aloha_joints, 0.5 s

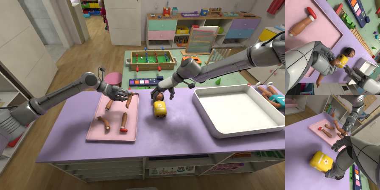R joints 92 54 -126 89 -10 32 79, 613 -149 856, 0 1 -100, 0 100 1, 85, tips 10 0 134, 26 101 135, 7 101 135, -11 43 71. L joints 48 46 -50 99 98 -57 115, 630 45 882, -20 -97 -11, -27 -5 96, 18, tips 16 -35 133, 25 -70 135, 6 -68 134, -11 -46 60. Torso joints 691. Base. Head -3 46. Camera 137 -4 1390, 69 -4 -72, -5 -100 0
[0.830, 0.805, -0.867, 1.730, 1.705, -1.001, 2.005, 0.18, 0.016, -0.035, 0.133, 0.025, -0.070, 0.135, 0.006, -0.068, 0.134, -0.011, -0.046, 0.060, 1.612, 0.948, -2.203, 1.552, -0.170, 0.557, 1.383, 0.82, 0.010, 0.000, 0.134, 0.026, 0.101, 0.135, 0.007, 0.101, 0.135, -0.011, 0.043, 0.071, 0.691, 0.000, 0.000, 0.000, -0.052, 0.800]

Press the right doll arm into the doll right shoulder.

[0.830, 0.805, -0.867, 1.729, 1.705, -1.001, 2.005, 0.03, 0.015, -0.063, 0.122, 0.023, -0.054, 0.130, 0.006, -0.056, 0.129, -0.011, -0.046, 0.061, 1.560, 0.930, -2.199, 1.581, -0.185, 0.486, 1.370, 0.82, 0.010, 0.001, 0.134, 0.026, 0.102, 0.135, 0.007, 0.102, 0.135, -0.011, 0.043, 0.071, 0.691, 0.000, 0.000, 0.000, -0.052, 0.799]
